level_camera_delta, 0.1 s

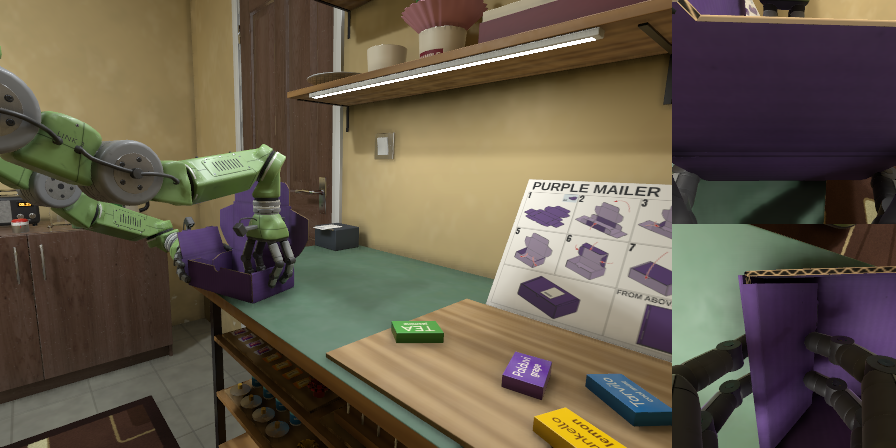R -152 259 833, 0 100 0, -83 0 55, 36, tips 19 -27 146, 18 25 145, -18 25 146, -18 -27 146. L -306 261 936, 80 21 -56, -57 0 -82, 126, tips 18 90 134, 18 -86 139, -18 -72 145, -18 77 143. Base. Camera 1136, 0 16 99, 100 -1 0

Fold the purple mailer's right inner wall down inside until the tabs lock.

R502502499500500500475t500513497i500486496m500486496r500518495 L500501500500500500500t500500500i500503502m500535506r500459508 B500500500
